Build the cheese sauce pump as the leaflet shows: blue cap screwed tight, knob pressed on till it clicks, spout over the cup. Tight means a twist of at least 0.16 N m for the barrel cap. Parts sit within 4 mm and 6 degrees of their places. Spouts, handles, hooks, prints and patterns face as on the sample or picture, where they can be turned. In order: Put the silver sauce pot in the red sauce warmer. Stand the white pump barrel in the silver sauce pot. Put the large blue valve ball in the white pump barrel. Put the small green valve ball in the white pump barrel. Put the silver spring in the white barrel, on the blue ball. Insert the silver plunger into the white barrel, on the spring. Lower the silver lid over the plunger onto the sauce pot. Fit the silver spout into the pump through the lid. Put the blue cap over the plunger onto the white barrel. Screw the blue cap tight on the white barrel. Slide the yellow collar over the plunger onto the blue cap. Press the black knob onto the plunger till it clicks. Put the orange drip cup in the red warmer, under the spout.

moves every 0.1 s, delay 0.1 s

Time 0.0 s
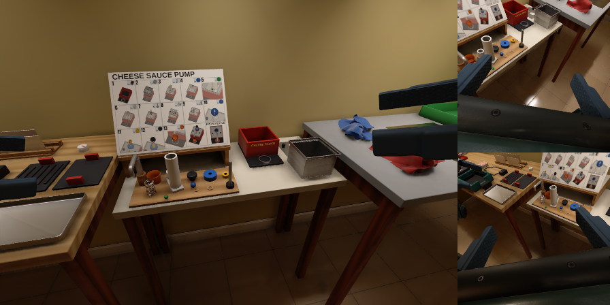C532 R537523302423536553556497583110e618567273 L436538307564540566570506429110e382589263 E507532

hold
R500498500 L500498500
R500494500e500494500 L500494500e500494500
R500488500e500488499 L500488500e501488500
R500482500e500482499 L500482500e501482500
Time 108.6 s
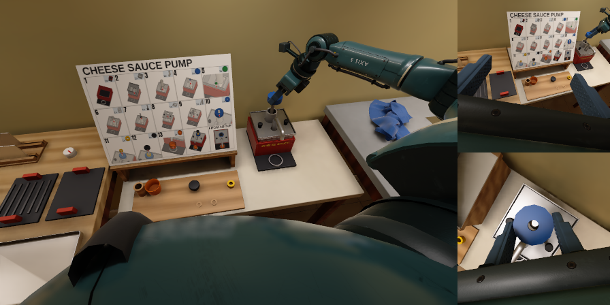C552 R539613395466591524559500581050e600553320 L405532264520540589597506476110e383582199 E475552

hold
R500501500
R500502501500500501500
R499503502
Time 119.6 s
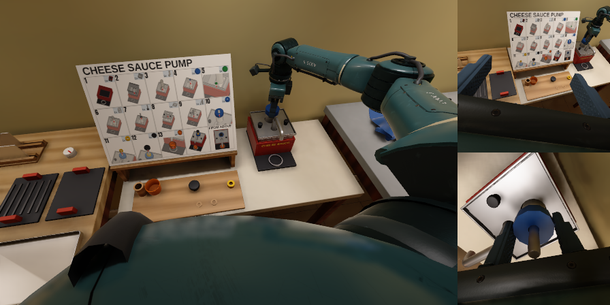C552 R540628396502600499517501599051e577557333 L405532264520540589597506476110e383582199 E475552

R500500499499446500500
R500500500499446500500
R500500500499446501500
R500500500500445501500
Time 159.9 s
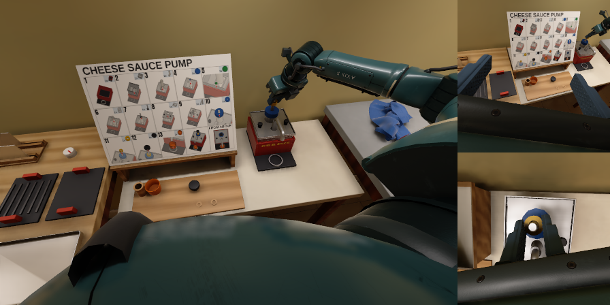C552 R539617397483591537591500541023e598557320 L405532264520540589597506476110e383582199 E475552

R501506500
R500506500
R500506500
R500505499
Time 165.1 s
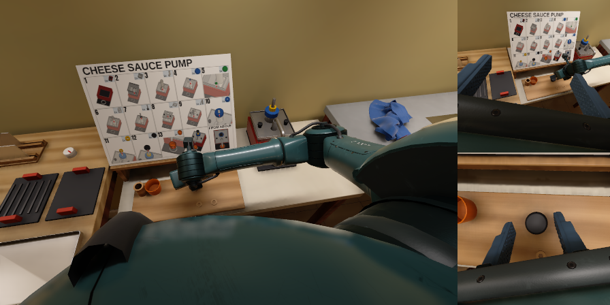C552 R470648335483591539591499541054e553588323 L405532264520540589597506476110e383582199 E475552

R500522501
R500520500
R500515500
R500509500
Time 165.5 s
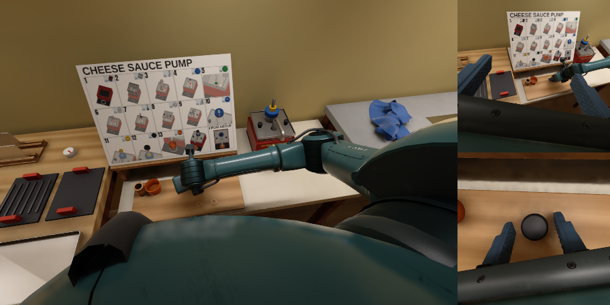C552 R470657336483591539591499542054e552591321 L405532264520540589597506476110e383582199 E475552

R500503500
hold
hold
R500500500500500500472
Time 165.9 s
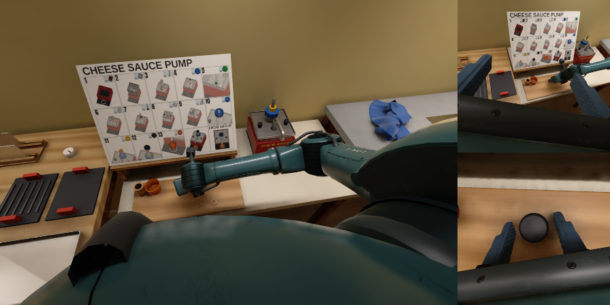C552 R470659336483591538591499542054e552592320 L405532264520540589597506476110e383582199 E475552

hold
hold
hold
hold
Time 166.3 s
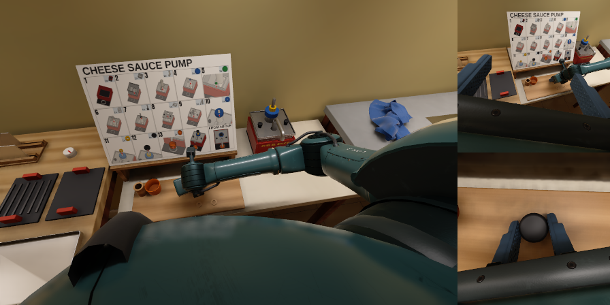C552 R470659336483591538591499542036e552592320 L405532264520540589597506476110e383582199 E475552

hold
R501494500
R501485501
R507473504500502500500
R516464508500503500500e517483512
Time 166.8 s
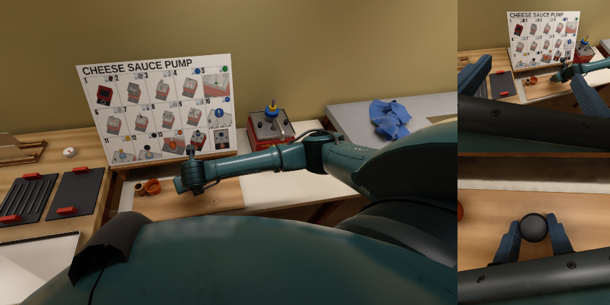C552 R470655336483591539591500541036e553591321 L405532264520540589597506476110e383582199 E475552

R526460513500503500500
R533462517500504500500
R538465519500504500500
R541468520500504500500
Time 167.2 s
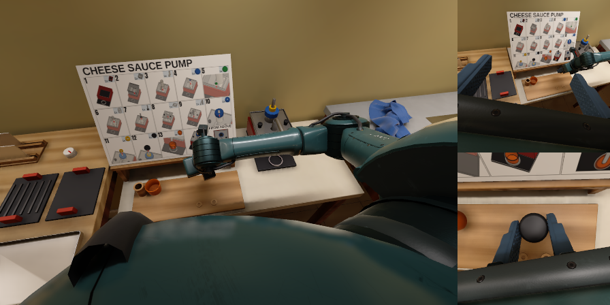C552 R480641341484591539593500537036e563583325 L405532264520540589597506476110e383583199 E475552

R541469523500504500500
R540471525499504500500
R539472527499504500500
R538472529500504500500
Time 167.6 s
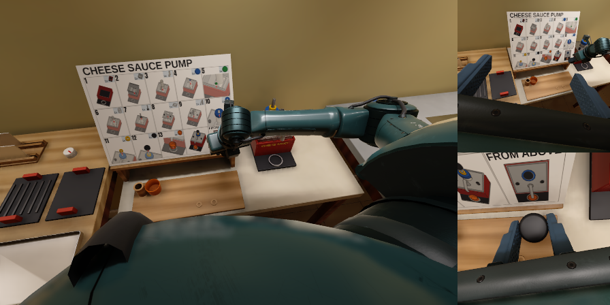C552 R499627351487591540595500531036e579574326 L405532264520540589597506476110e383583199 E475552

R537472531500504500500e529472496
R535473533500503500500
R534474535500503500500
R533475537500504500500
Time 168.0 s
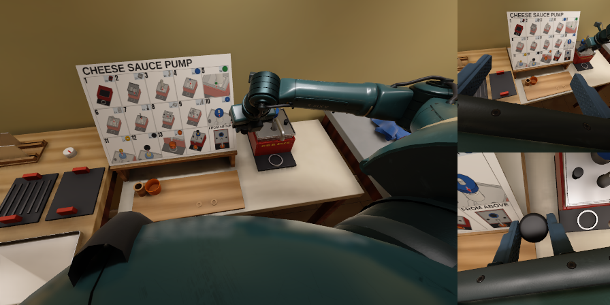C552 R514615365489591540596500526036e591563324 L405532264520540589597506476110e383582199 E475552

R532475538500504500500
R532476539500504500500
R531479540500504500500
R532482541500504500500
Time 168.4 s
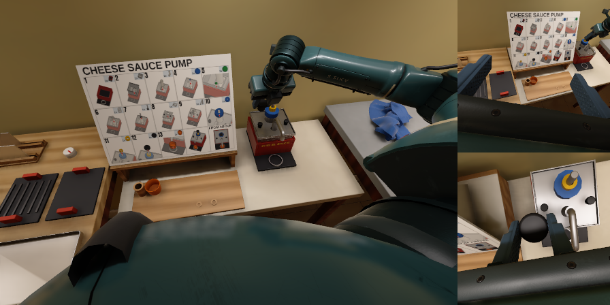C552 R527605381491591540598500521036e597556322 L405532264520540589597506476110e383582199 E475552

R529491538500504500500
R524502532501503500500
R516513521501502500500
R508519510
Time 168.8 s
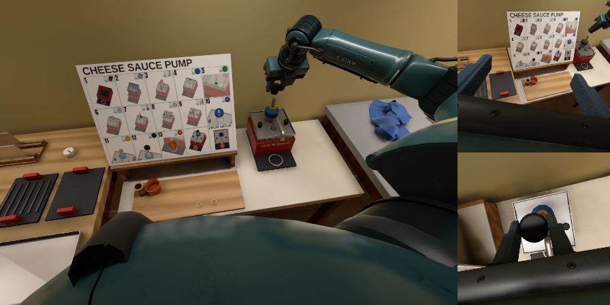C552 R537602394493591540599500516036e597554322 L405532264520540589597506476110e383582199 E475552

R503516503500501500500
R501508501
R500502500
hold
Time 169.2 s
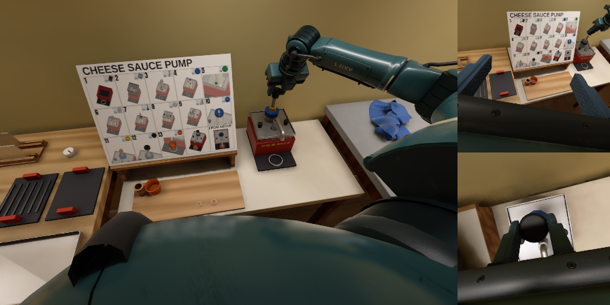C552 R540608397494591541599500515036e597556322 L405532264520540589597506476110e383582199 E475552

hold
R499501500
R499502500
R499503501
hold
R500502500
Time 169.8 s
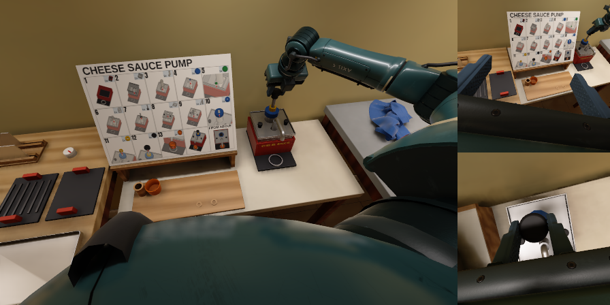C552 R539609397494591541599500515036e596556322 L405532264520540589597506476110e383582199 E475552

R500504500
R500506500
R500506500
R500506500
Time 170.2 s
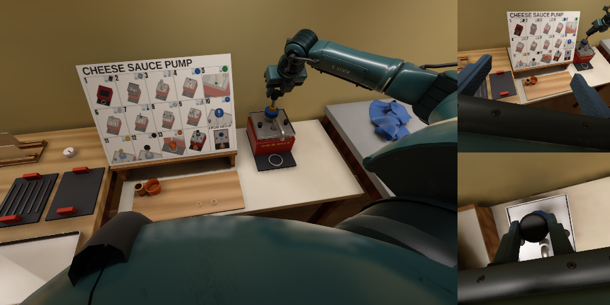C552 R539610397493591541599500515036e596557322 L405532264520540589597506476110e383582199 E475552

R500506500
R500506500
R500506500
R500506500
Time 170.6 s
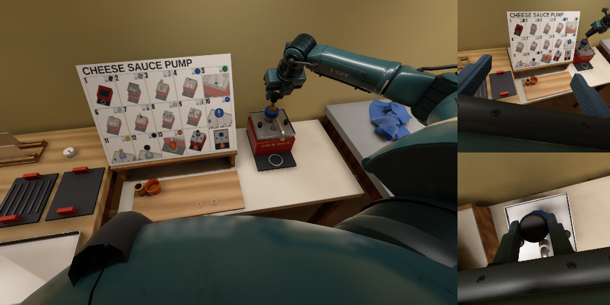C552 R539613397494591541599500515036e596558322 L405532264520540589597506476110e383582199 E475552

hold
R500500500
hold
R500501501500500500500
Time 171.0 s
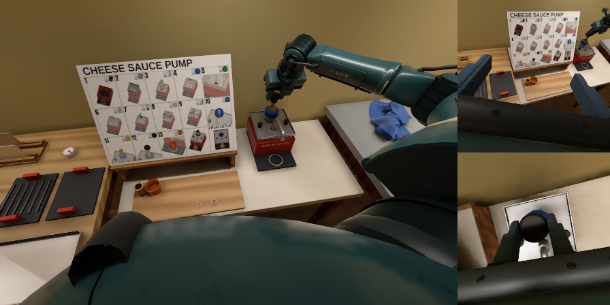C552 R539613397494591541599500515036e596558322 L405532264520540589597506476110e383582199 E475552

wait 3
R499504500
R499508500
R500512500
R500516500
